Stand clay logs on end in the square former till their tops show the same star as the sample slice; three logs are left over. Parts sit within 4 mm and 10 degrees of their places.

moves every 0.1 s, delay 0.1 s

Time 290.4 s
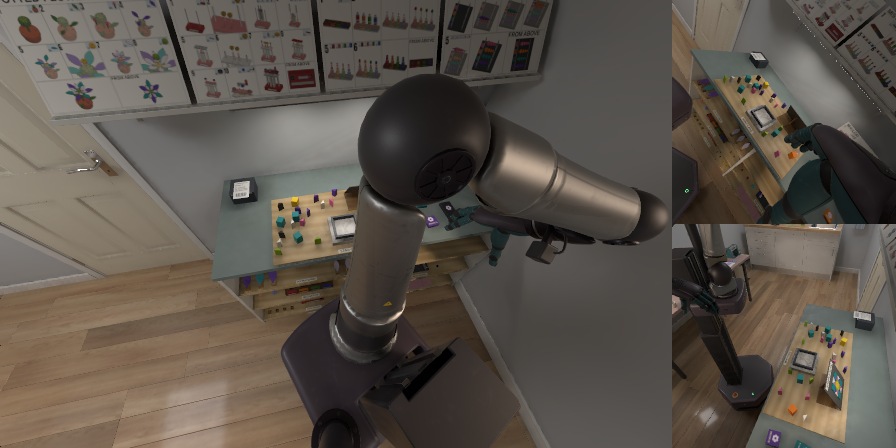C554 R577614318500600500443500582096t515488623i521606624m504606625r487607622l472604602e515529289 E465554

hold
B501499495
B504495483
B507489467
B510484452
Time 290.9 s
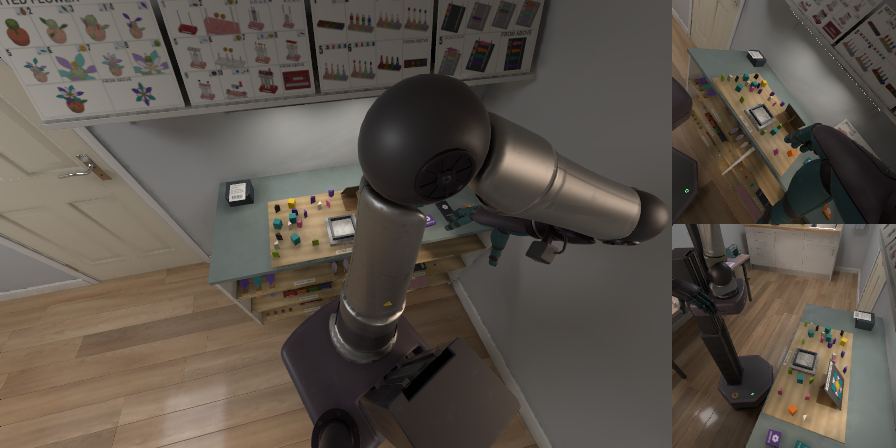C554 R577614318500600500443500582096t515488623i521606624m504606625r487607622l472604602e516529290 E465554

B512481441
B513479434
B513478431
B513479433
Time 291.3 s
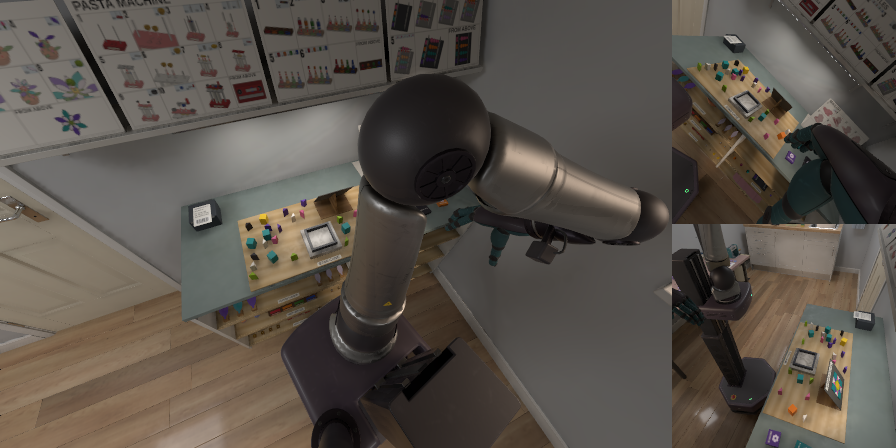C554 R577614318500600500443500582096t515488623i521606624m504606625r487607622l472604602e516529289 E465554

B512481440
B510485451
B507489465
B504494481
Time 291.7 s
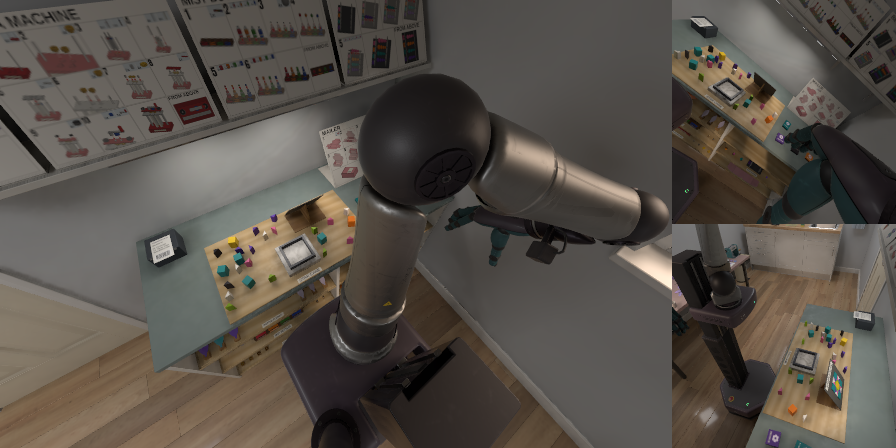C554 R577615317500600500443500582096t515488623i521606624m504606625r487607622l472604602e515529289 E465554

hold
hold
hold
hold
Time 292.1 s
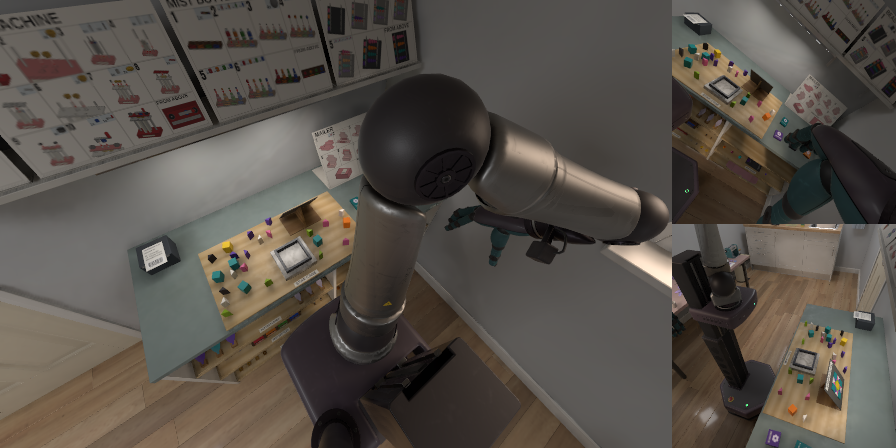C554 R577614318500600500443500582096t515488623i521606624m504606625r487607622l472604602e516529289 E465554

hold
E502500
E519500
E546501
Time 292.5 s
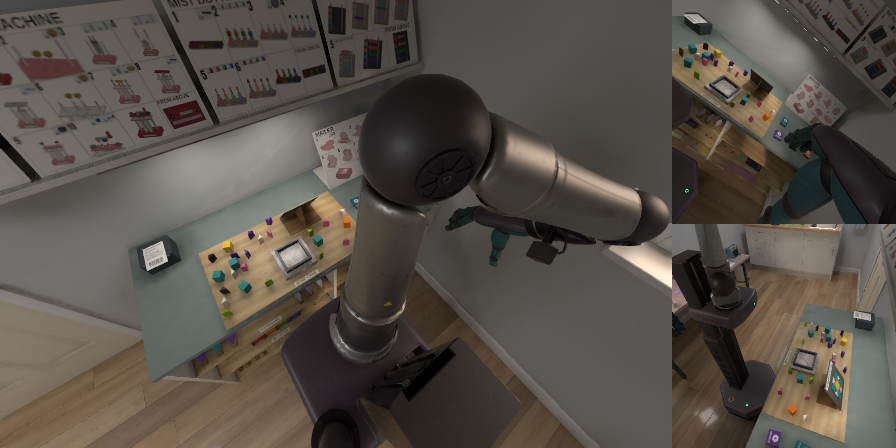C554 R578614316500600500444500583096t515488623i521606624m504606625r487607622l472604602e517529289 E466554

E573501
E583501
E571501
hold
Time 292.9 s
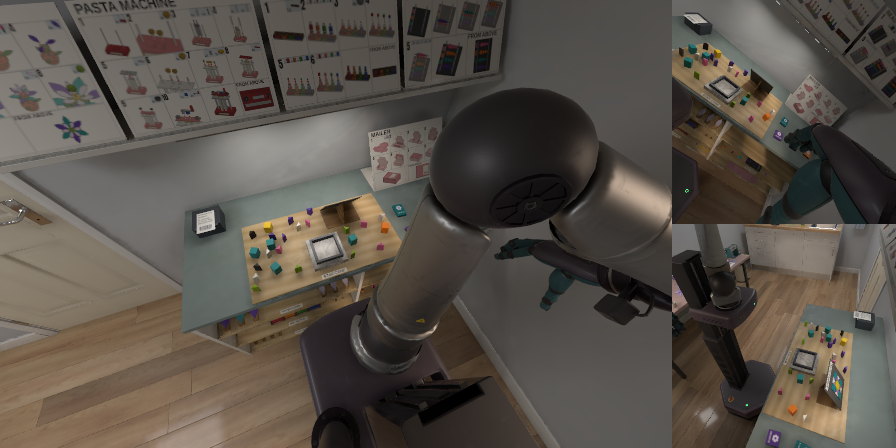C555 R601614287500600500473500596096t515488623i521606624m504606625r487607622l472604602e534529280 E484554

hold
hold
hold
hold
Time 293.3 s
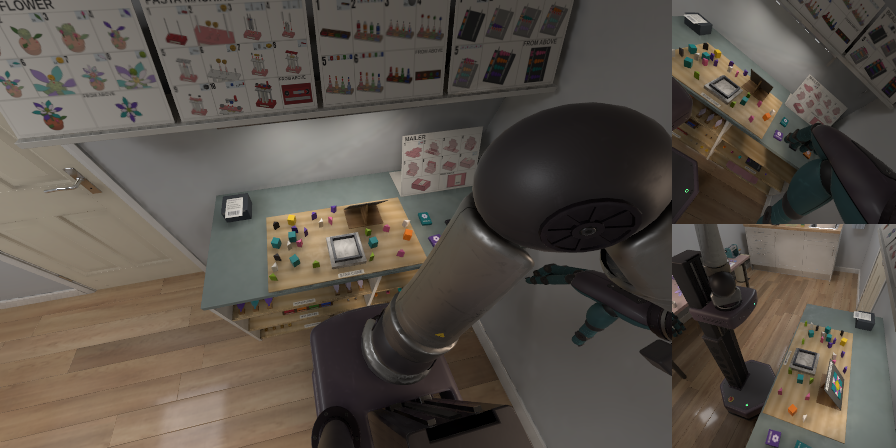C555 R605614280500600500479500598096t515488623i521606624m504606625r487607622l472604602e537529278 E488554

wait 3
R500503500e500503500
R500507500e500507500
R500512500e500513500
R500517500e500518500
R500522500e500523500
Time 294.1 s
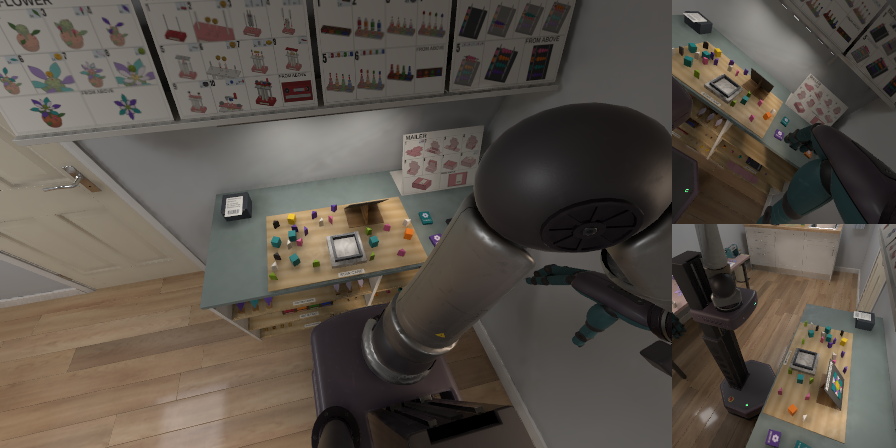C555 R605614280500600500479500598096t515488623i521606624m504606625r487607622l472604602e538529278 E488554

R499527500e500526501
R499531500e502528503
R500533500e503528503
R500532500e503528503
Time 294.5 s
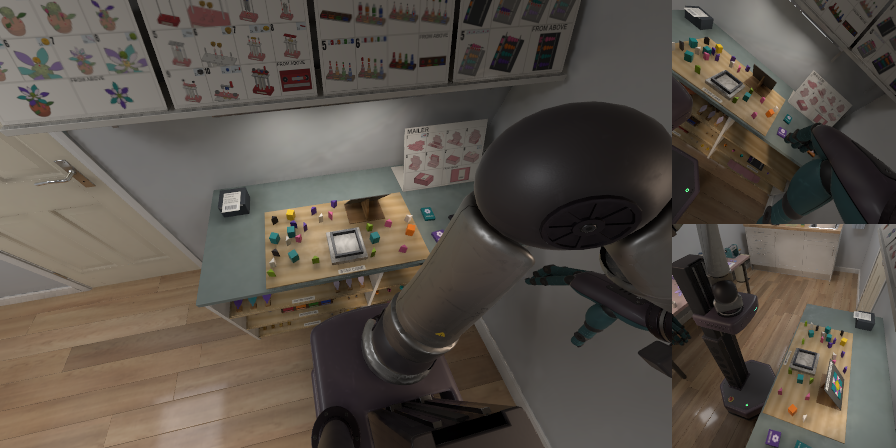C555 R605615280500600500479500598096t515488623i521606624m504606625r487607622l472604602e538529279 E488554

R500529500e501527501
R500528500e500527501
R500526500e499527499
R500526500e499527499
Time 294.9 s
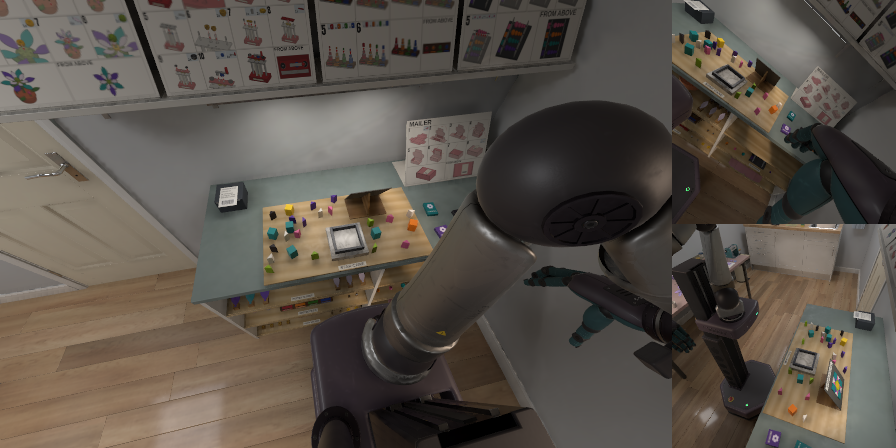C555 R605616280500600500479500598096t515488623i521606624m504606625r487607622l472604602e539529279 E488554

R500527500e500527500
R499527500e500527500
R499526500e499527500
R500527500e500527500
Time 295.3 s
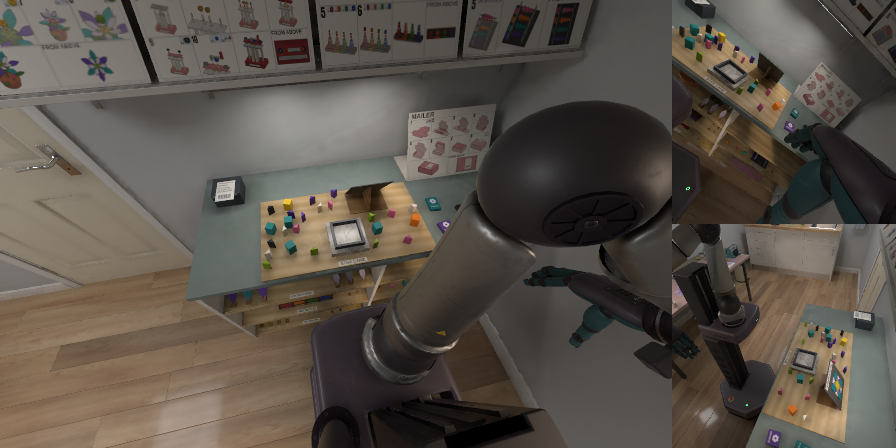C555 R605616280500600500479500598096t515488623i521606624m504606625r487607622l472604602e538529279 E488554

R500527500e500527500
R500526500e500527500
R500527500e500527500
R500526500e499527500
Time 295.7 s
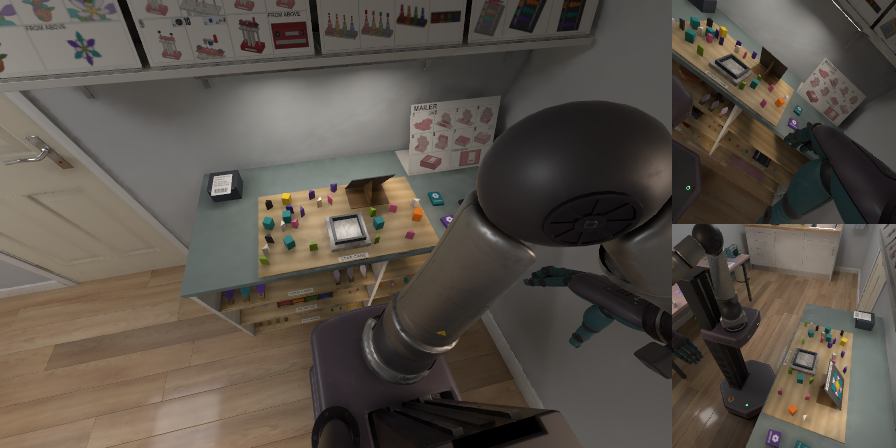C555 R605616280500600500479500598096t515488623i521606624m504606625r487607622l472604602e538529279 E488554

R500528501e500527500
R500527501e499527500
R499527500e500527500
R499526500e499527499
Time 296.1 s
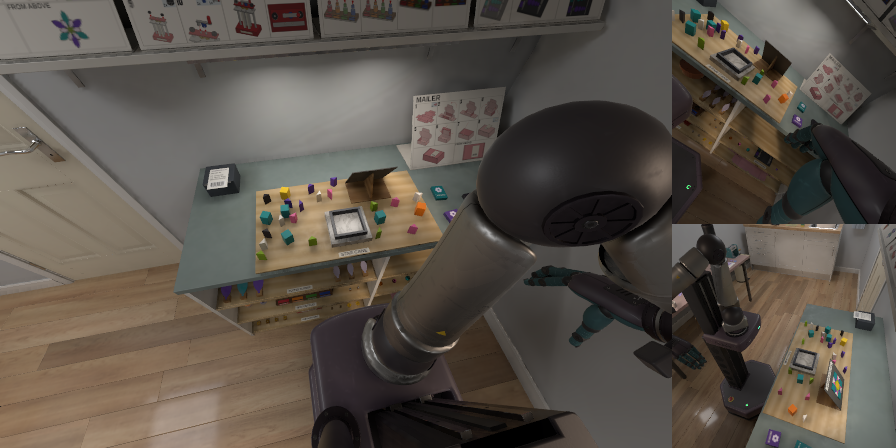C555 R605616280500600500479500598096t515488623i521606624m504606625r487607622l472604602e539529279 E488554

R499526500e499527499
R500527500e500527500
R500527500e500527500
R500527500e500527500
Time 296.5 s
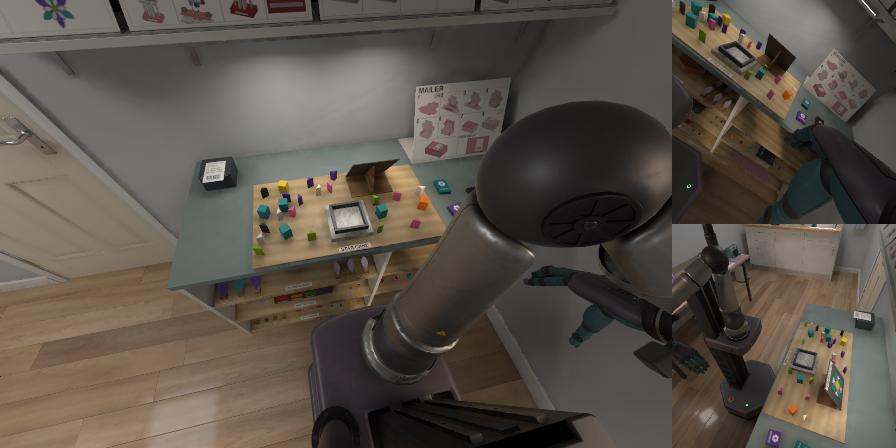C555 R605616280500600500479500598096t515488623i521606624m504606625r487607622l472604602e538529279 E488554

R500526500e500527500
R500526500e500527500
R500527500e500527500
R500527500e500527500
